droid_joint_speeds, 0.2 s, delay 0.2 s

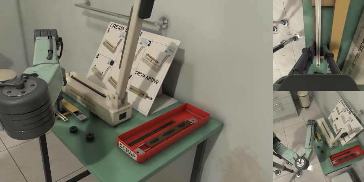R joints 84 91 -83 125 95 -95 -28, 590 -149 28, 0 0 -100, 93 -37 0, 25. Torso joints 531. Base. Camera 11 -690 477, 83 33 -44, 39 -92 5

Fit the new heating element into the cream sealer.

[0.00, 0.02, 0.04, -0.01, 0.04, -0.02, 0.00, 1.00, 0.000, 0.000, 0.000, 0.00]
